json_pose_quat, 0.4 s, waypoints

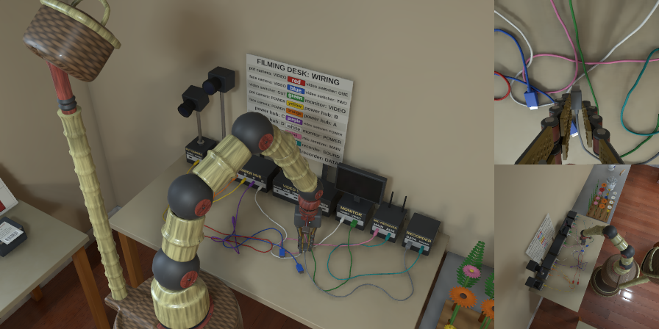R 531 -164 925, 1 0 -100, 39 -92 1, 16. Base. Camera -596 -626 2271, 66 41 -63, 52 -85 -1
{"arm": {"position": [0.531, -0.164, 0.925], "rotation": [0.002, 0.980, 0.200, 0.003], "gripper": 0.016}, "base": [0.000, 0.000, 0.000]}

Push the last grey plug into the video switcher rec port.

{"arm": {"position": [0.612, -0.148, 0.962], "rotation": [0.000, 0.994, 0.105, -0.004], "gripper": 0.000}}
